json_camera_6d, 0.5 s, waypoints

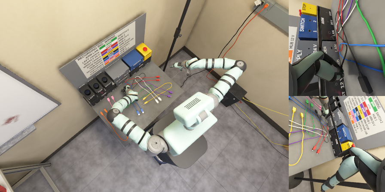R 268 -236 1281, 2 10 99, -95 -30 5, 61, tips 13 -11 103, 13 89 104, 5 37 63. L -185 -50 1349, -64 22 73, -8 93 -35, 4, tips 13 -28 104, 14 -52 105, 5 -38 53. Base. Camera 1304, 6 -34 -94
{"right": {"position": [0.268, -0.236, 1.281], "rotation": [-0.308, 0.947, -0.093, -0.951, -0.305, 0.053], "gripper": 0.061, "thumb": [0.013, -0.011, 0.103], "index": [0.013, 0.089, 0.104], "middle": [0.005, 0.037, 0.063]}, "left": {"position": [-0.185, -0.050, 1.349], "rotation": [0.761, 0.282, 0.584, -0.079, 0.934, -0.348], "gripper": 0.004, "thumb": [0.013, -0.028, 0.104], "index": [0.014, -0.052, 0.105], "middle": [0.005, -0.038, 0.053]}, "base": [0.000, 0.000, 0.000]}

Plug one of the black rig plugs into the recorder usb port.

{"right": {"position": [0.268, -0.236, 1.282], "rotation": [-0.309, 0.947, -0.093, -0.951, -0.305, 0.052], "gripper": 0.061, "thumb": [0.013, -0.010, 0.103], "index": [0.013, 0.089, 0.104], "middle": [0.005, 0.037, 0.063]}, "left": {"position": [-0.179, -0.066, 1.351], "rotation": [0.570, 0.705, 0.422, -0.647, 0.701, -0.299], "gripper": 0.000, "thumb": [0.015, -0.044, 0.098], "index": [0.016, -0.036, 0.099], "middle": [0.005, -0.038, 0.053]}, "base": [0.000, 0.000, 0.000]}
